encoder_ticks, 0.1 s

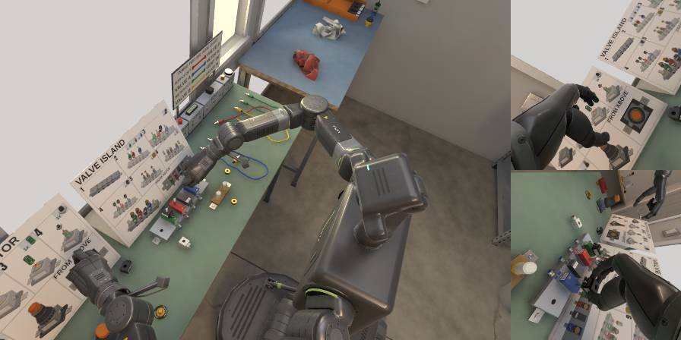R joints 83 46 -92 98 88 -37 -52, 543 -112 110, 50 1 -87, -2 100 0, 19, tips 15 30 124, 24 64 125, 6 63 125, -10 42 56, -22 42 51. L joints 118 73 -124 113 33 -28 49, 553 323 218, 52 9 -85, -79 44 -43, 65, tips 15 -7 124, 23 -87 125, 7 -86 125, -10 -40 66, -22 -39 59. Torso joints 290. Base. Camera 195 440 1065, 14 -59 -79, -88 -44 17
2995,2569,1002,3161,3051,1633,1460,19,15,30,124,24,64,125,6,63,125,-10,42,56,-22,42,51,3387,2875,633,3339,2428,1730,2601,65,15,-7,124,23,-87,125,7,-86,125,-10,-40,66,-22,-39,59,290,0,0,2048

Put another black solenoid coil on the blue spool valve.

2989,2565,981,3153,3048,1657,1456,4,17,49,117,22,54,122,6,54,122,-11,43,55,-21,42,51,3386,2875,633,3339,2428,1731,2601,65,15,-7,124,24,-87,125,7,-86,125,-10,-40,66,-21,-39,59,290,0,0,2048
